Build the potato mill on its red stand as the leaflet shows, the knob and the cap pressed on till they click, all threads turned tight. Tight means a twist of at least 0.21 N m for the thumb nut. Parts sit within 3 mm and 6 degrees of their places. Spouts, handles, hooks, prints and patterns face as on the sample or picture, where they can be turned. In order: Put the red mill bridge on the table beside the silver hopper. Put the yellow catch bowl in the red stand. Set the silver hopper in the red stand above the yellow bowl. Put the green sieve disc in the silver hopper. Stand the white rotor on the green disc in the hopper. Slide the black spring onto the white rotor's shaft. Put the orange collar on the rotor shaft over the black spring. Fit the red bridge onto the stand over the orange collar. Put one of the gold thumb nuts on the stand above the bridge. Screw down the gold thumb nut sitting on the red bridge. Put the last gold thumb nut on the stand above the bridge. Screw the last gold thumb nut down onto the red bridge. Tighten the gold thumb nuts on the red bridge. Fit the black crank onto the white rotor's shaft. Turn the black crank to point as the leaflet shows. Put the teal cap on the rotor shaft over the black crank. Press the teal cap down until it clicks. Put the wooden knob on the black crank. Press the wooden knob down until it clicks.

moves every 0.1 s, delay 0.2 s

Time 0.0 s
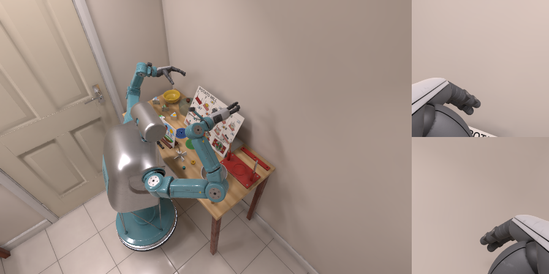C549 R524686463526535590591460489096t515488623i521606624m504606625e514733379 L459708555580534450447501415096t515512623i521394624m504394625e374755576

hold
R499498500 L500498500
R499494499e500499506 L499494499e496493499
R498488499e499496508 L498489499e493487497
R498483499e497491507 L498483499e490481496
R498480499500500499500e495487506 L498479499500500499500e488475495
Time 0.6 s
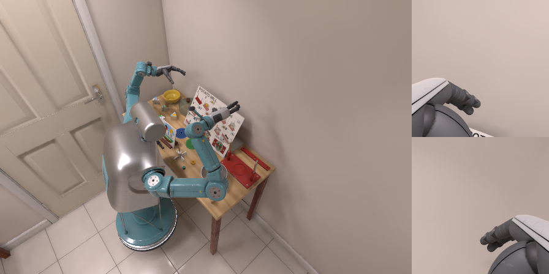C549 R524684463526535590591460489096t515488623i521606624m504606625e514733380 L459706555580534450447501415096t515512623i521394624m504394625e373754576

R499477500e494484507 L499476499e484469494
R500472500e494480508 L500473500e477460492
R499474499e494482507 L499474500e482464493
R500478500e494483504 L499477500e497476498
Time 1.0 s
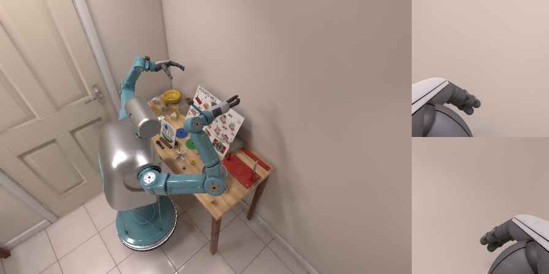C549 R523674462526535590591459489096t515488623i521606624m504606625e512727383 L458696554580533450447501415096t515512623i521394624m504394625e367743574

R500481501e494484502 L501480500e505483500
R501481500e494485502 L501480501e507484501
R500480499e494484502 L500481501e504483500
R500481500e494485502 L500481500e503484499
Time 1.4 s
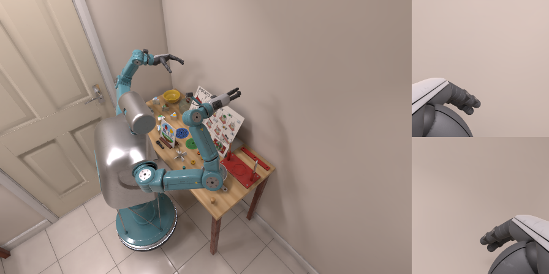C549 R523664462526535590591459489096t515488623i521606624m504606625e510719385 L458686555580533450447501415096t515512623i521394624m504394625e364731572

R500481501e494484503 L500480500e504483499
R501479501e494482502 L500479500e503481498
R500480500e494483502 L500480500e501480498
R500480500e494483502 L501480500e502481498
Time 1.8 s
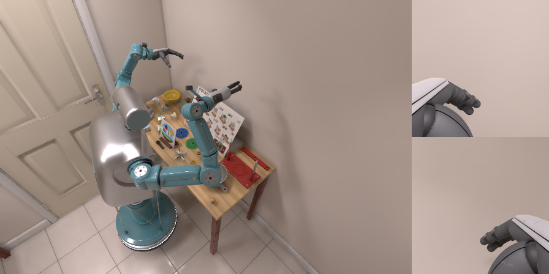C549 R523655462526535590591459489096t515488623i521606624m504606625e507712386 L458677555580533450447501415096t515512623i521394624m504394625e366723572

R501478500e494482503 L501478500e504480499
R501480500e494483503 L501480500e503481499
R501482500e495484503 L501481500e501482498
R501482501e495484503 L500482500e501482498
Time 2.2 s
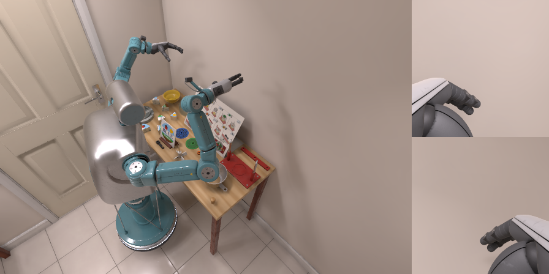C549 R523646462526535590591459489096t515488623i521606624m504606625e504704387 L458668555580533450447501415096t515512623i521394624m504394625e367715571

R500482501e495485503 L500482500e502483498
R501481500e495484504 L501481501e501481498
R501482500e495485504 L501482501e501482498
R501483501500500501500e495485505 L501482500e502482498
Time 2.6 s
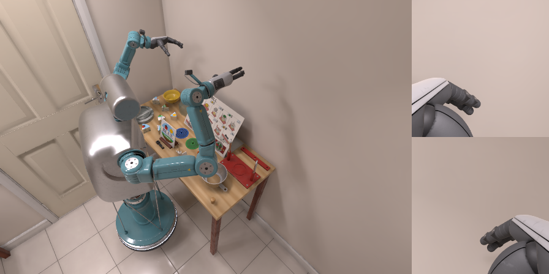C549 R524638463526535590591459489096t515488623i521606624m504606625e502697389 L458660555580533450447501415096t515512623i521394624m504394625e368707570

R501484501e495486505 L501483500500500501500e500482498
R501488500e495490505 L501487501e496483498
R501492500e497496505 L501493501
R502497501e498499508
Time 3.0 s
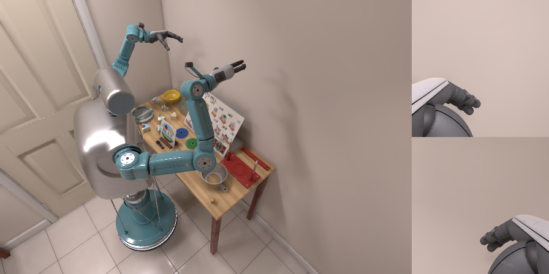C549 R524631463526535590591460489096t515488623i521606624m504606625e500691391 L459652555580533450447501415096t515512623i521394624m504394625e368699570

Le505501500
hold
R499499499
hold
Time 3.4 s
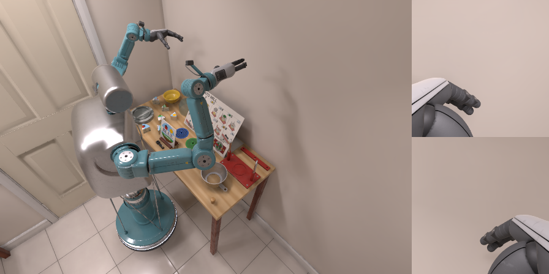C549 R525630463526535590591460489096t515488623i521606624m504606625e499690393 L459652555580534450447500415096t515512623i521394624m504394625e367697569

L500499500
hold
Ri501500500m501500500
Ri502500500m502500500
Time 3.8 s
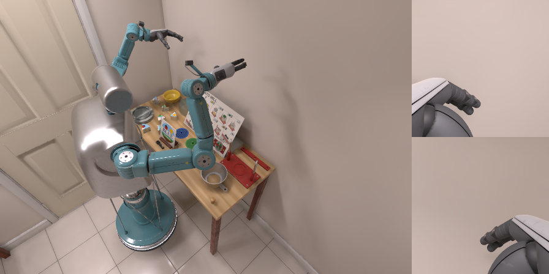C549 R524630463526535590591460489096t515488623i521606624m504606625e499690393 L459651555580534450447501415096t515512623i521394624m504394625e368697569

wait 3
Ri501500500
hold
B500500501
B498497507
B496493519
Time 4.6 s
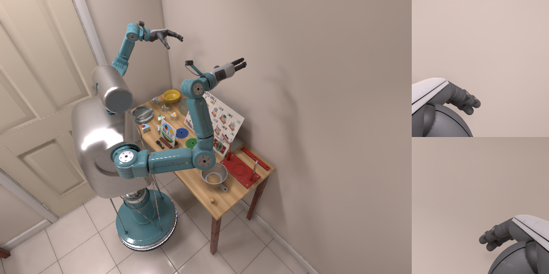C549 R524630463526535590591460489096t515488623i524605624m506606625e499690393 L459651555580534450447501415096t515512623i521394624m504394625e368697569

B493488533
B491483546
B489478556
B488475563
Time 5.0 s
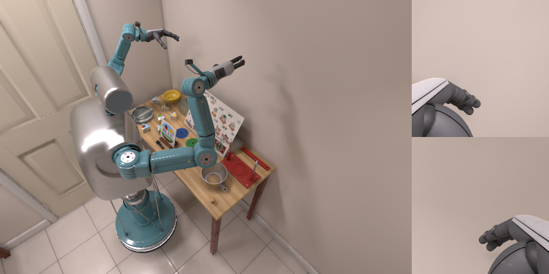C549 R522630468521535591591460494096t515488623i524605624m506606625e501690396 L452651556583534455452500412096t515512623i521394624m504394625e360697565

B487474569
B487473572
B487473572
B487474569
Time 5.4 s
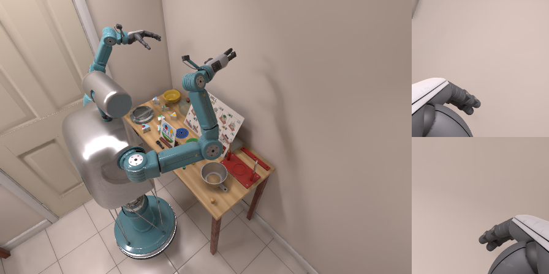C549 R513630481503535594591460512096t515488623i524605624m506606625e506690407 L427651554590534472470501405096t515512623i521394624m504394625e336697545

B488476563
B489479555
B491483545
B493488534
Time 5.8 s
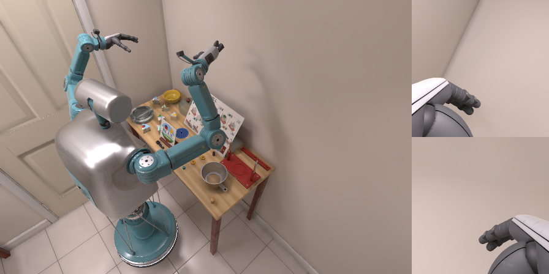C549 R500629494483535592586460531096t515488623i524605624m506606625e509690421 L400651547594533492491501400096t515512623i521394624m504394625e313697519

B496493520
B499497507
hold
hold
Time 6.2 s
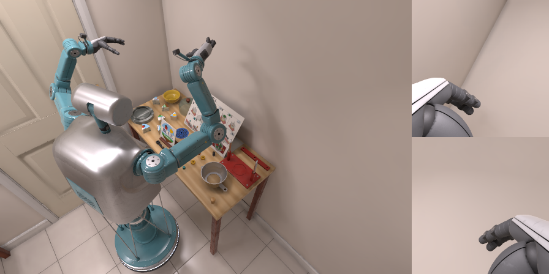C549 R492629500473535590582460540096t515488623i524605624m506606625e509690428 L387651541594534502502501400096t515512623i521394624m504394625e304697504

hold
hold
hold
hold
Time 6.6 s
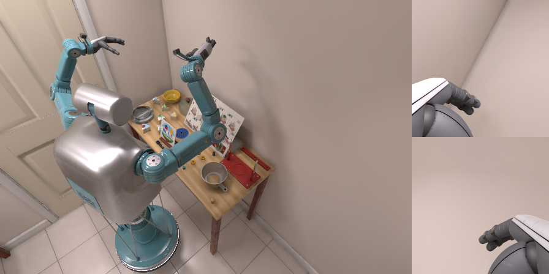C549 R493630500473535590582460540096t515488623i524605624m506606625e510690428 L387651542594534502502501400096t515512623i521394624m504394625e304697504

R504507498498500499500t500503501i500494501m500497500
R509515496496500499500t500508501i500488501m500491500
R515526494494500499500t500511501i500486501m500488500
R519535493492500498500t500512500i500488500m500488500
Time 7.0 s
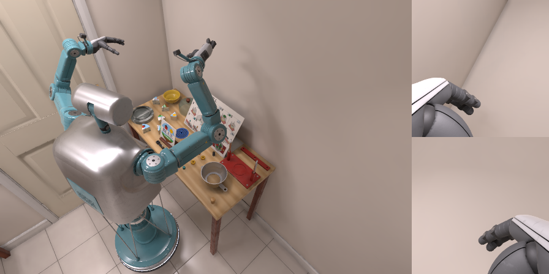C549 R494632499473537589582460541096t515489623i524602625m506605625e510691427 L387651542594534502502501400096t515512623i521394624m504394625e304697504

R522540491490500497500t500511500i500489500m500488500
R524543489489500497500t500512500i500489500m500488500
R525545489489500497500t500514500i500489500m501488500
R525545490489500496500t500512500i500489500m501488500
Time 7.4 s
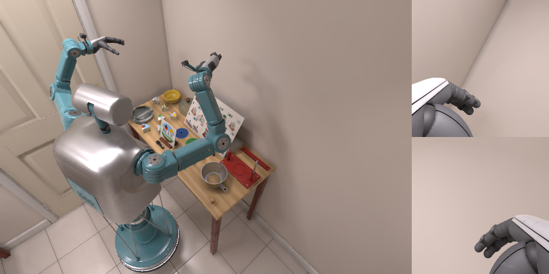C549 R502647496475548584581463546069t515504624i524586626m506589625e515699421 L387651542594534502502501400096t515512623i521394624m504394625e304697504

R525545490489500496500t500511500i500490500m500488500
R525545490489500497500t500509500i500494500m500495500e508518471
R525545490489500497500t500502500i500496500m500495500
R525545490489500497500t500503500m500497500
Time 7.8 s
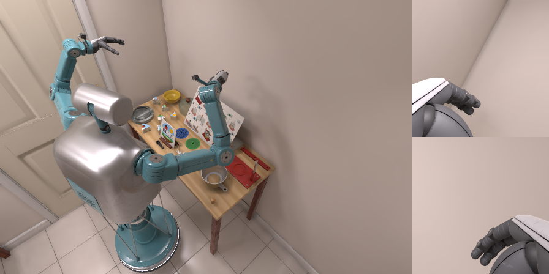C549 R513668491478563575579467552040t515518624i524573626m506575625e519709409 L387651542594534502502501400096t515512623i521394624m504394625e304697504

R525545490489500497500i500497499
R525545490489500497500t501515497i499493498m500493498
R525545490489500497500t500502500i500499500m500499500
R525545490489501496500i500503500
